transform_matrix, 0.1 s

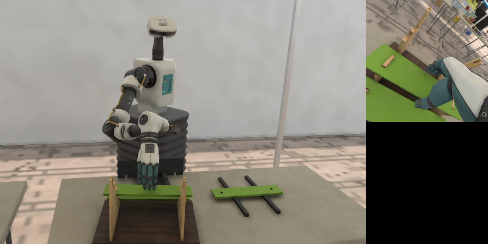R 487 -583 170, 0 0 -100, 66 -75 0, 78, tips 15 4 126, 21 96 126, 4 97 125, -13 100 122, -28 99 105. Base. Camera 1262 -1477 746, -56 78 -28, 80 60 5
matrix: 0.749 0.662 -0.002 0.487 0.662 -0.749 -0.003 -0.583 -0.003 0.001 -1.000 0.170; gripper: 0.078; thumb: 0.015 0.004 0.126; index: 0.021 0.096 0.126; middle: 0.004 0.097 0.125; ring: -0.013 0.100 0.122; little: -0.028 0.099 0.105
base: 0.000 0.000 0.000

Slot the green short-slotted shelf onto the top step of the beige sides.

matrix: 0.772 0.636 -0.002 0.472 0.636 -0.772 -0.002 -0.553 -0.003 0.000 -1.000 0.187; gripper: 0.090; thumb: 0.015 -0.006 0.125; index: 0.021 0.099 0.125; middle: 0.004 0.099 0.125; ring: -0.013 0.099 0.122
